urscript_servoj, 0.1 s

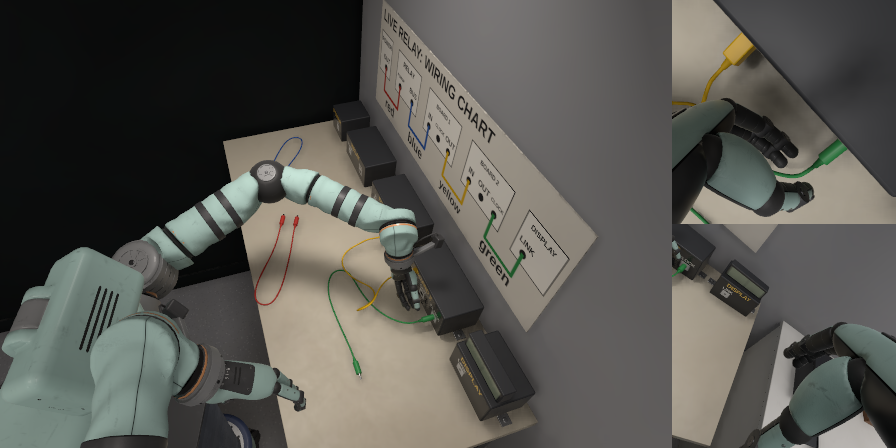R joints 148 58 -70 114 -120 124 -133, 403 -39 338, 0 0 -100, 100 0 0, 81, tips 13 -10 103, 18 89 104, 3 90 105. L joints 109 68 -96 72 -83 78 -69, 675 254 71, 32 -75 -58, 20 -55 81, 24, tips 12 -21 104, 18 -57 106, 4 -58 106. Torso joints 122. Base. Camera 510 -229 926, -1 65 -76, 100 1 -1
servoj([2.5782, 1.0085, -1.2149, 1.9868, -2.0889, 2.1585, -2.3213]) # right
rq_move(0) # right
set_thumb([0.013, -0.010, 0.103]) # right
set_index([0.018, 0.089, 0.104]) # right
set_middle([0.003, 0.090, 0.105]) # right
servoj([1.9060, 1.1888, -1.6781, 1.2634, -1.4404, 1.3638, -1.2039]) # left
rq_move(179) # left
set_thumb([0.012, -0.021, 0.104]) # left
set_index([0.018, -0.057, 0.106]) # left
set_middle([0.004, -0.058, 0.106]) # left
set_torso([0.122])
set_base([0.000, 0.000, 0.0000])

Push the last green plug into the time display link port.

servoj([2.5764, 1.0087, -1.2159, 1.9862, -2.0899, 2.1570, -2.3219]) # right
servoj([1.9782, 1.2444, -1.6933, 1.3922, -1.5009, 1.3973, -1.2062]) # left
rq_move(178) # left
set_thumb([0.012, -0.020, 0.104]) # left
set_index([0.018, -0.058, 0.106]) # left
